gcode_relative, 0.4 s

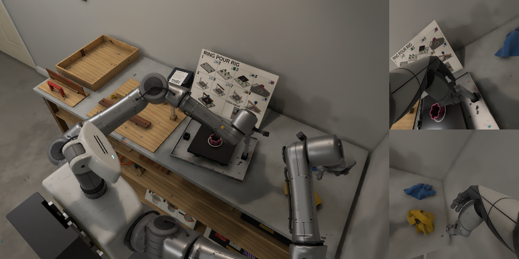R 567 -521 1202, 1 0 -100, 89 -45 0, 46, tips 14 20 134, 25 82 135, 6 82 135, -11 43 71. L 671 -186 1021, -1 -1 -100, -95 -33 1, 21, tips 14 -24 134, 16 -77 136, 7 -47 79, -11 -43 71. Base. Camera -76 -501 2002, 49 41 -77, 63 -77 0

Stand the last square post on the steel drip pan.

T1 G91 G1 X-0.1 Y0.4 Z0.2 A0.0 B0.0 C0.0 S45.6
T2 G91 G1 X-21.8 Y67.3 Z28.8 A0.0 B-0.2 C-2.3 S26.5
T2 M100 (index) 0.0 -1.0 0.0
T2 M100 (middle) 0.1 0.1 1.3
